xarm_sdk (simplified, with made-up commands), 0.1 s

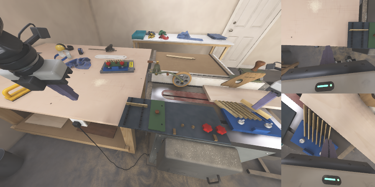R 462 -618 980, 0 0 -100, 36 -93 0, 3. L 408 260 1113, 31 0 -95, 0 -100 0, 0. Base. Head 0 44. Camera 152 0 1376, 72 0 -69, 0 -100 0
right.set_servo_cartesian([462.3, -617.8, 980.1, -180.0, 0.1, 21.1])
right.set_gripper_position(18)
left.set_servo_cartesian([407.9, 260.0, 1113.3, 179.8, -18.0, 0.2])
left.set_gripper_position(0)
base.move(0.0, 0.0, 0.0)
head.move(0.0, 44.0)

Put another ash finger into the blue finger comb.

right.set_servo_cartesian([462.1, -617.9, 978.1, -179.9, -1.0, 21.1])
right.set_gripper_position(3)
left.set_servo_cartesian([407.8, 260.3, 1113.3, 179.8, -18.0, 0.3])
left.set_gripper_position(2)
base.move(-0.1, 0.0, 0.0)
head.move(0.1, 43.9)
